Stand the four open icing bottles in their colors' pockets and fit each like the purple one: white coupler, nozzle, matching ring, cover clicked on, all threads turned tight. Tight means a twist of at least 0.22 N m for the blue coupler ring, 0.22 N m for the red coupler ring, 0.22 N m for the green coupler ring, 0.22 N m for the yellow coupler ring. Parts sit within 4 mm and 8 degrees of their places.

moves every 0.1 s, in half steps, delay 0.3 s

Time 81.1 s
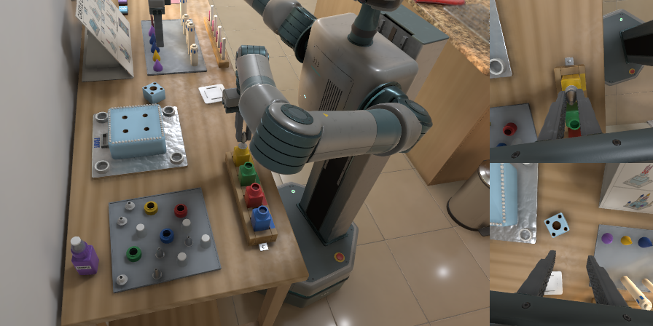C549 R439676541500600500480500598056e485632608 L513694447501600500596499529019e525608365

L503532500
hold
L503522500
hold
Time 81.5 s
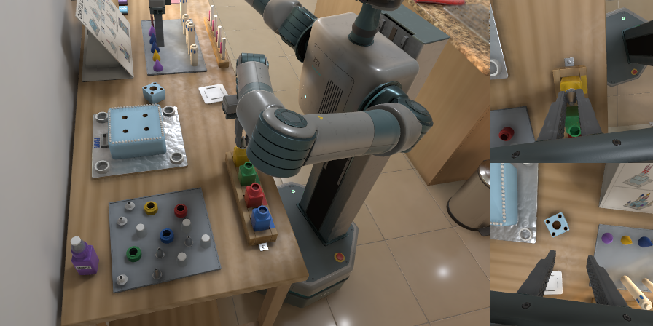C549 R439676541500600500480500598056e485632608 L513699447500600500596500529019e523612365

hold
L503510500500498500513
L503500500
L503498500
L501490499501500501500
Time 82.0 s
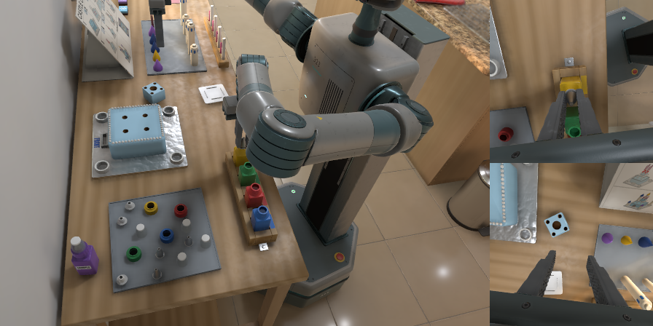C549 R439676541500600500480500598056e485632608 L513700447500600500596500529019e523612365

L504490498
L504490498
L503468500
L498444496500498500503
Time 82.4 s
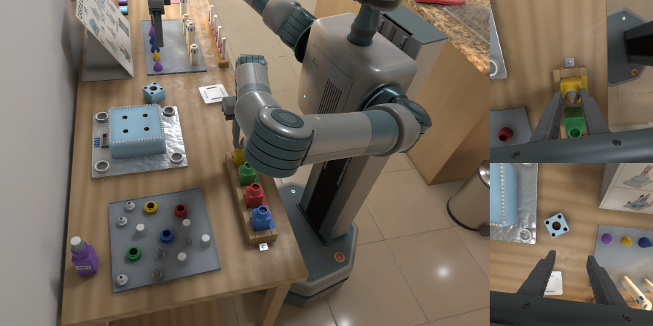C549 R438676541500600500480500598056e485632608 L513700447500600500596500529032e523612365

L478430482500488500500
L455434464500474500504
L427456443500462500500e531484466
L411478431500456500504e526500466
